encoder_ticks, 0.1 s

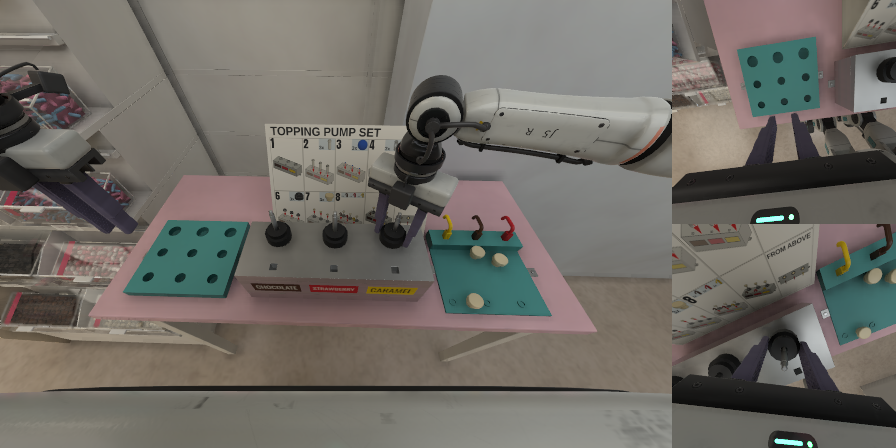R joints 93 35 -92 107 -88 89 -73, 424 -122 127, 0 -1 -100, -56 -83 1, 55. L joints 111 77 -97 112 -81 100 -146, 385 384 207, 0 0 -100, -3 -100 0, 28. Torso joints 357. Base. Head 0 52. Camera 145 0 516, 61 0 -79, 0 -100 0
3104,2442,999,3269,1046,3062,1213,55,3306,2927,946,3324,1128,3190,387,28,357,0,0,2048,2048,2641

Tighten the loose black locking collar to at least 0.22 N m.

3107,2442,994,3270,1045,3057,1526,44,3305,2926,946,3324,1128,3189,388,28,357,0,0,2048,2049,2640
